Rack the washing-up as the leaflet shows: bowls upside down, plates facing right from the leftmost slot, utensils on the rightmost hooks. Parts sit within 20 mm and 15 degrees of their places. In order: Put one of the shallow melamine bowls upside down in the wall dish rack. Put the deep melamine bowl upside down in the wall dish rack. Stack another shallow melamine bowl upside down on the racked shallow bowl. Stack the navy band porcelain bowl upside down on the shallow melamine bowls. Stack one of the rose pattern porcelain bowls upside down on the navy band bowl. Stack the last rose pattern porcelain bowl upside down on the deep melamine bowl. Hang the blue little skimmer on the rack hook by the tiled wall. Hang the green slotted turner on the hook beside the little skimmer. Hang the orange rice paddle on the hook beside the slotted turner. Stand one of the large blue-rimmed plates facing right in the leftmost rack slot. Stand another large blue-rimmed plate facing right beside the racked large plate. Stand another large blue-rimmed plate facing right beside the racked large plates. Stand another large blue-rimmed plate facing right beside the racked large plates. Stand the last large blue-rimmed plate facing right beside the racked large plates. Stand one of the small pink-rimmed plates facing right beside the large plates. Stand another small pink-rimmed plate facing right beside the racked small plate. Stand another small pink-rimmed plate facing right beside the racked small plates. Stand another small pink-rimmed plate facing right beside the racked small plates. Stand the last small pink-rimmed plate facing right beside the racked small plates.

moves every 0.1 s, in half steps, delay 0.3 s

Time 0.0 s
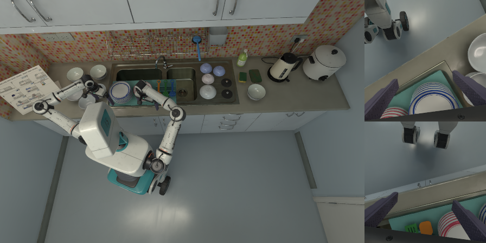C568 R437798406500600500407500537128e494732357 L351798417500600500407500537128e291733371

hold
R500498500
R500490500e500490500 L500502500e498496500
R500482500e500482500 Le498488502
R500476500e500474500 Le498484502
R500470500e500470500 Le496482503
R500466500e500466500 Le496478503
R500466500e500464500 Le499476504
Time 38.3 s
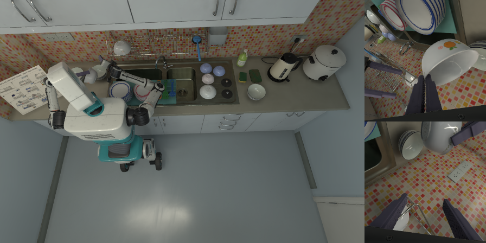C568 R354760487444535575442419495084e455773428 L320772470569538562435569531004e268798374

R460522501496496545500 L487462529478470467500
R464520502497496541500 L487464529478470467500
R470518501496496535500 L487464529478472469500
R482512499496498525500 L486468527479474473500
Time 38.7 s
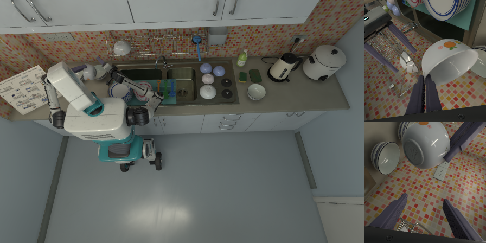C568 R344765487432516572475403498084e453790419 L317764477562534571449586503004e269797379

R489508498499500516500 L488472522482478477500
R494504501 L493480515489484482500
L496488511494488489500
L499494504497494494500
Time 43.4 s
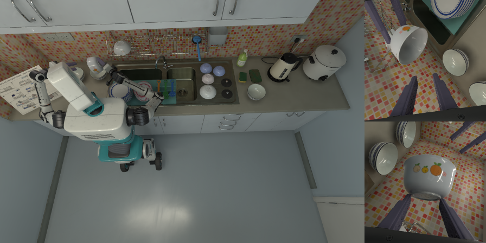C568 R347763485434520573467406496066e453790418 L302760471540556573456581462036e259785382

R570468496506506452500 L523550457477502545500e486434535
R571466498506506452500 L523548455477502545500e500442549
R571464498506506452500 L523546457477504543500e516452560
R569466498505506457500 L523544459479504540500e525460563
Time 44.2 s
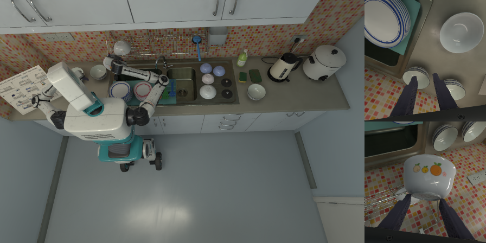C568 R378748484467550580413452494066e465755431 L313782453491588547418520447036e256762398

R581484523505504469500e519480491 L520538462480502536500e561416561
R593486531505504469500e547480478 L521538460479502540500e582426565
R593492543503504471500 L516544465480502538500e589444558
R580492553504502477500 L511552472483502531500e577464544
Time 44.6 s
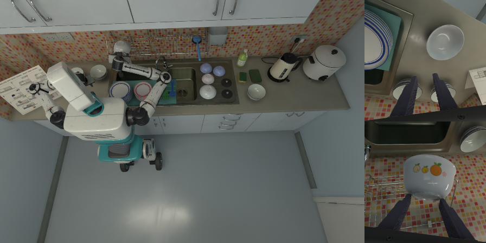C568 R394744486483554583403477495066e470746430 L317790445467588535415490448036e263744410

R557496569503502483500 L504562479487502520500e562482530
R535496585502502489500 L498564490493502509500e537486516
R516498595 L496554499e521488506
R505502599 L496538501e511494502
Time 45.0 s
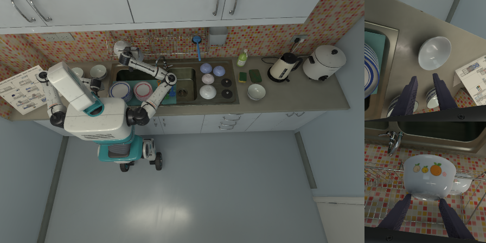C568 R413742497495553584400497497066e479742425 L320800438444579525422460452036e282731423

R499508591 L498522500500500498500e504498501
R497516578
R497518555
R496516533 L500500498
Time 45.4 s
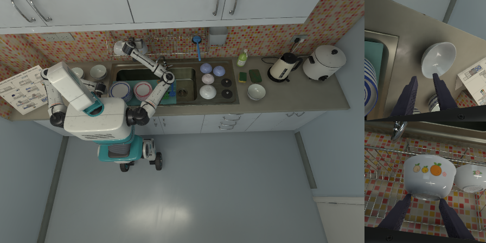C568 R416743518498554584400500498066e476742427 L319811437442578524423458453036e289729426

R497510517
R497506505
hold
hold
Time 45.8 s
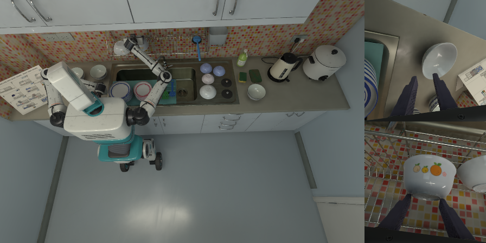C568 R416746529498553585400500497066e471743430 L319811437443579524422458453036e289729426

hold
hold
hold
R498498498
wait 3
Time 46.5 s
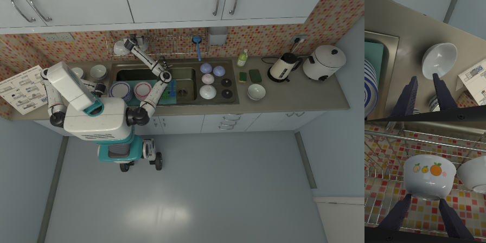C568 R416747529498553585400500497066e471744430 L319811437443579524422458453036e288729425

R501506504498500498500 L495508505505502503500e509496503
R499514506496500499500 L488518510509504507500e517492505
R499524508496500499500 L479530518516508509500e524496508
R500528510496498499500 L473540521520512513500e526514512
R501526508 L471544521520512513500e522530512
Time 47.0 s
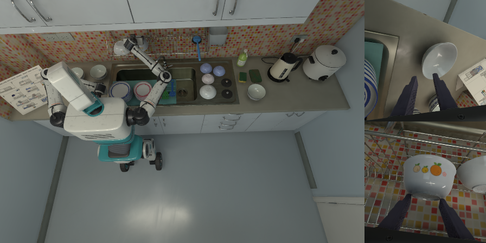C568 R416747529498554584400500497066e470743430 L319812438442578525423458453036e289729426

R500522502498500500518 L473542519518510509500
R500514500 L476536512511506506500
R500510500 L479530506504502501464
L487522504
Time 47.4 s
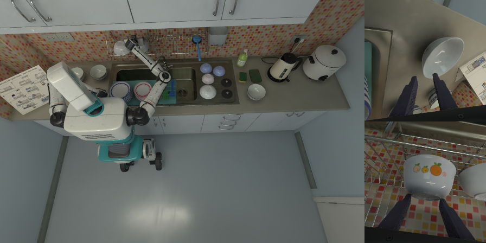C568 R416753531498556583400501497066e469745430 L313820442438568540423457453036e294731428

R500502498 L492514501
L496506501
hold
L500500500
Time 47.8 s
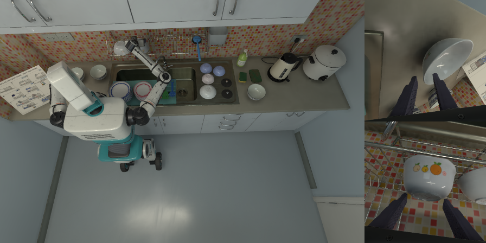C568 R416755531498557582400501497084e470746430 L308827444438564545423458452036e294736428

hold
hold
hold
hold
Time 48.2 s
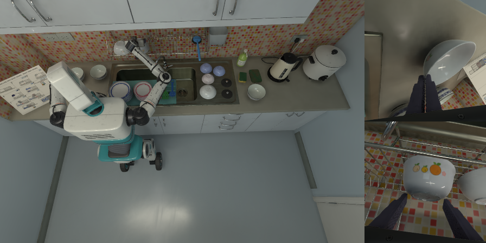C568 R416755531498557582400501497084e470746430 L308828444438564545422458453004e294737428

R500494500 L500492500
R499486496 L500482502
R499478484 L503462506502500498500
R501474469 L508442509503500493500e482450487
R501474447 L513424514502500489500e468434477
R500480427 L516412524505502483500e453430463
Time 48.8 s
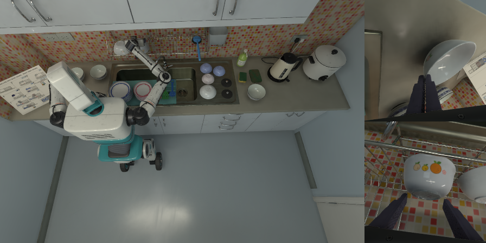C568 R416754531498557582400500497084e470746430 L308826444438565545422458453004e293735428

R495486414498500502500 L513412530508502476500e439438452
R486492407497500507500 L512420534509502470500e429452441
R469500414496500515500 L511432539512502463500e417470431
R451506425496498523500 L507442541513502459500e407486421
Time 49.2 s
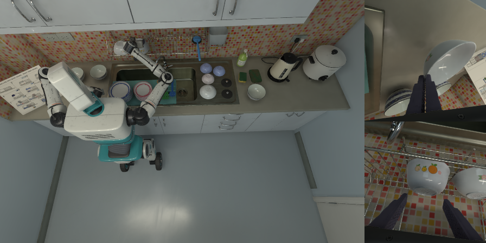C568 R416749519498556583400500497084e474745428 L311810448445569547418467452004e285722422

R431508439496496533500 L505446542513502455500
R414510448493496542500e485524507 L505444544515502455500
R407514455494496546500 L505444544515502455500
R410514461494496548493 L505444544515504455500
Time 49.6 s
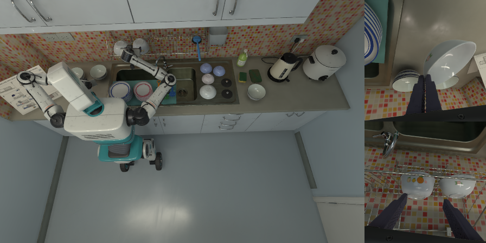C568 R409748501491557582401489496084e478746426 L313795456466577554412495452003e267715407

R413516468494496548500 L504444544515504455500
R417518478494496546500 L504442544514502453500
R419526488496496545500 L505440542514502453500
R422528495496496547500e480568487 L505440542515502455500
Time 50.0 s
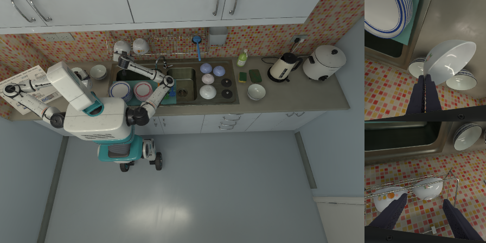C568 R390750490469553579410456495084e474754427 L314782466496578562416531455003e251721389

R425530499496496547500 L505440542515502455500
R427530500496496545500 L503440542515504455500
R427528500496496547500 L501442538515502457500
R429528500496496547500 L501450532512502463500
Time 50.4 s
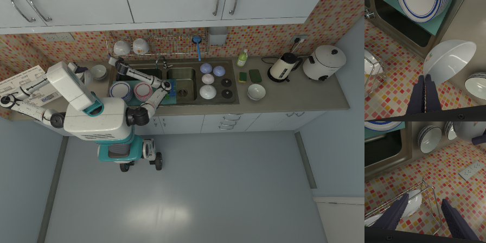C568 R371756487450542576432427495077e468768426 L315769475524567570433563461003e244728377

R429528500496496547500 L502464522508502474500
R431528500498496545500e449574454 L500478512506500485500
R439526500497496541500e449564454 L499488506
R447520499498496535500e450554456 L500496502502500498500e500494498
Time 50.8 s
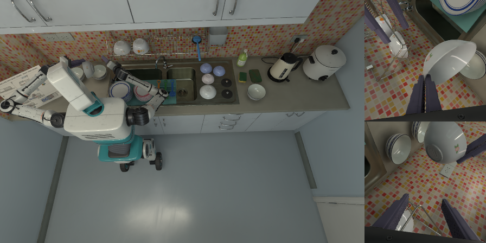C568 R355762487436524573462408497077e460786420 L316756484544549575457585470003e243733373

R463514498498498525500e459538464
R477510498499500516500e474522476
R490504500e488510488
hold
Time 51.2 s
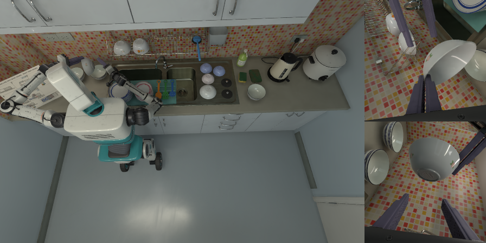C568 R341768487429505570492400499077e448800410 L316753486547544576463589473003e242733372

hold
hold
R487500498498500502500
R473502495499500504500
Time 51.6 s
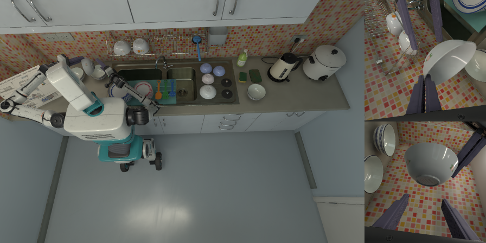C568 R338769487429500570500400500077e444803406 L316753486548543576463589473003e242732372

R460504491499500506500
R458504489499500506500
R468500493
R481500495
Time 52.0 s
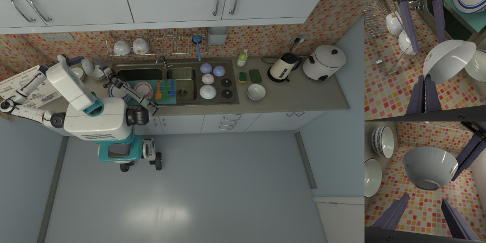C568 R334769486429499570502400500077e441804406 L316754486548544576463589473003e242732372

hold
hold
R500500500500500500460
R500500500500500500460
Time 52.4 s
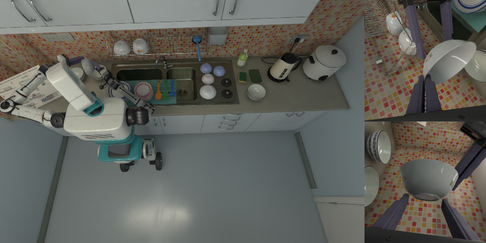C568 R328770485429498570504400501077e433806403 L316754486548544576463589473003e242732372

R500500500500500500460
R500500500500500500460 L500500500500500498500
R498498498500498500490
R498498498500498500490
R498500500500500500490
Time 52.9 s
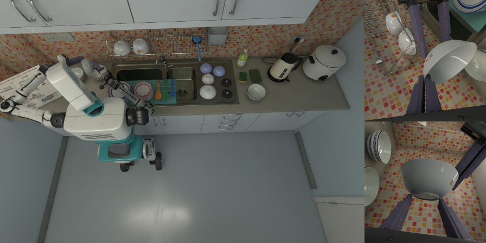C568 R328770485429498570504400501061e433806403 L316754486547544576463589472003e242732372

hold
hold
hold
hold
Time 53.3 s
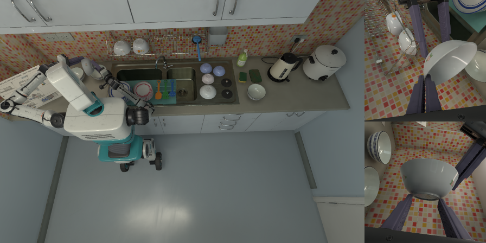C568 R328770485429498570504400501060e433806403 L316754486548544576463589472003e242732372

L502500500500500500532
hold
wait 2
R500498500
hold
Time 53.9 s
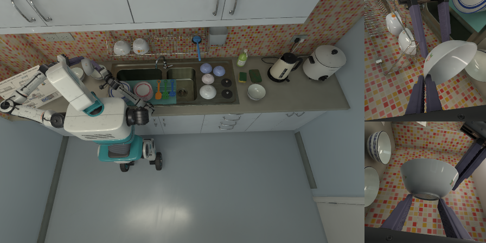C568 R328770485429498570504400501060e433806403 L316754486548544576463589472016e242732372

L495498497
R502498500 L491494493
R506498501 L480488487
R513500502 L464484480
R523496504501500496500 L454488478500502502500
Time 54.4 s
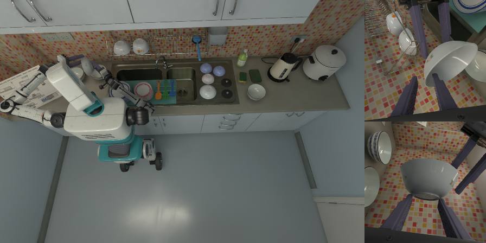C568 R328770485429498570504400501060e433806403 L316753486548544576463589472035e242732372

R531492505502500487500e539482526 L450494482501506508500
R535486502503502479500e543470539 L462510490501510516500
R536480500505504469500 L483526497500516524500
R535474500505504461500 L501540504501520532500
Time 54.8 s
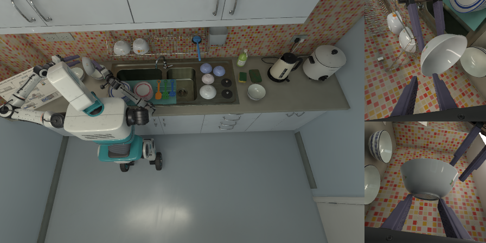C568 R331769485429499570503400501060e436805404 L308751482548544576463589473035e241735365

R534470496505504457500 L516546509502524538500
R534468494504504455500 L522550512503526540500
R536468496506504452500 L524550512503526542500
R534470496506504452500e501422551 L522550512503524542500
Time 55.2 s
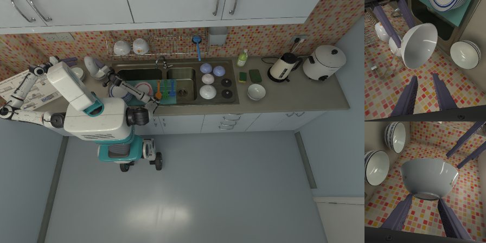C568 R339765485432513572480402498060e444796414 L304756481548551571445581479035e241736365

R534468496506506454500e498416547 L522550512503524542500
R536466496506506454500e493418540 L522550512503526540500e520474547
R536466496506504454500 L522548512503526540500
R536466496506504454500 L520546513503526542500
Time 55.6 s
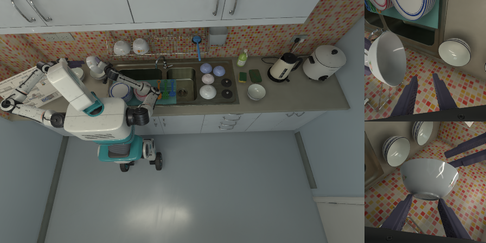C568 R346758484442532575446416495060e446780426 L309767484543564563419559495035e243732375

R538466498506506454500 L520548513503526542500
R541468501504506455500 L520548513503524540500
R544470507504504455500 L518548513503524540500
R550474518506504454500 L519546515503526540500
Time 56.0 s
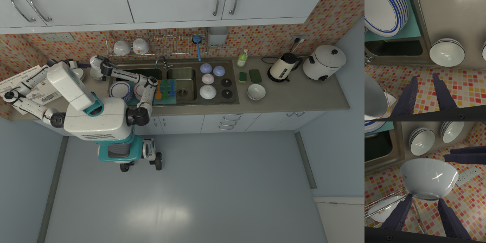C568 R354751483460546579420441493060e444762434 L314778486533575557406530514035e248727386

R554478531507506456500 L521546515503526540500e541484552
R555484547505506461500 L517552513502522536500e541488548
R549488563505504469500 L512558512503516528500e535500541
R540492576503502479500e518478499 L508564511501510518500e526512532
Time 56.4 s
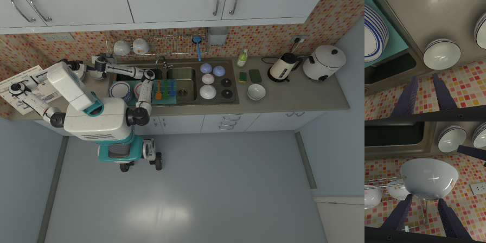C568 R364744485481553582404473495060e441747437 L318789489519582554406500534035e256724398

R527496587502500489500e514486498 L506564509501506508500e516518524
R518500594e504494499 L501554506e509518515
R509506598502500500500e492498501 L501538504e506520511
R503510589 L500520502500500500500
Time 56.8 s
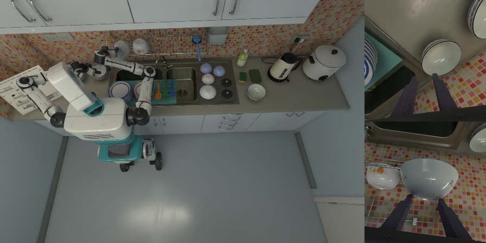C568 R375742499497554584400498498060e444739437 L321802492507585553414479546035e263724407

R499514575 L500506500
R497518553
R495516531 L500500500
R494512515
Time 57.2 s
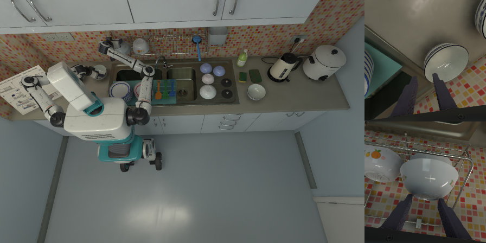C568 R378743519498554584400500498060e442738437 L322811493507585553414478547035e265727410

hold
hold
hold
hold
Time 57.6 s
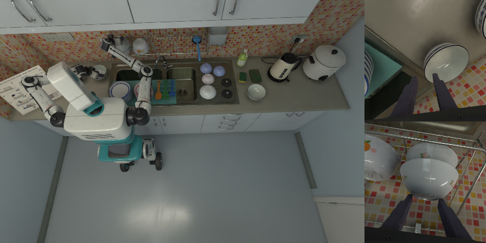C568 R378746528498553585400500498060e440739437 L322811494507584553414478547035e265727410

R501508504498500498500 L504510510508502497500
R499518506494498499500 L507520519517504493500
R495530509492498499500 L509534531524506488500
R493536509489500498500 L513542538530508483500
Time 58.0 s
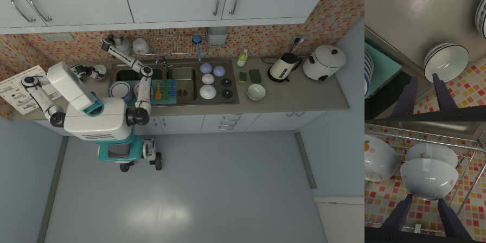C568 R378747528498553585400500498060e440740437 L322811494508584554414478547035e265727410

R495534507 L510544533522506488500
R496526503498500500518 L504538524513504494464
R500518500498500500500 L503526516
R500512500 L499518508
